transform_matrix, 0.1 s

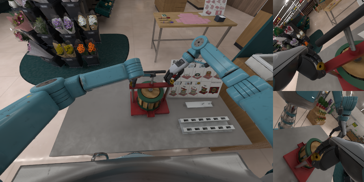R 514 -238 253, 0 1 -100, -27 96 1, 25, tips 15 27 124, 24 68 125, 7 67 125. L 511 0 248, 0 0 -100, -97 -22 0, 26, tips 15 -25 124, 24 -66 125, 7 -67 124. Base. Head -3 53. Camera 112 -4 696, 60 -3 -80, -5 -100 0
right matrix: -0.964 -0.267 0.000 0.514 -0.267 0.964 0.005 -0.238 -0.001 0.005 -1.000 0.253; gripper: 0.025; thumb: 0.015 0.027 0.124; index: 0.024 0.068 0.125; middle: 0.007 0.067 0.125
left matrix: 0.223 -0.975 -0.002 0.511 -0.975 -0.223 -0.002 0.000 0.001 0.002 -1.000 0.248; gripper: 0.026; thumb: 0.015 -0.025 0.124; index: 0.024 -0.066 0.125; middle: 0.007 -0.067 0.124
base: 0.000 0.000 0.000
head: -0.051 0.923

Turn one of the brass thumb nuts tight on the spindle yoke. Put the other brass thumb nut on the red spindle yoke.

right matrix: -0.964 -0.267 -0.001 0.514 -0.267 0.964 0.005 -0.238 -0.001 0.005 -1.000 0.247; gripper: 0.011; thumb: 0.015 0.039 0.121; index: 0.023 0.061 0.124; middle: 0.006 0.061 0.124
left gripper: 0.011; thumb: 0.016 -0.037 0.122; index: 0.023 -0.061 0.124; middle: 0.006 -0.063 0.123
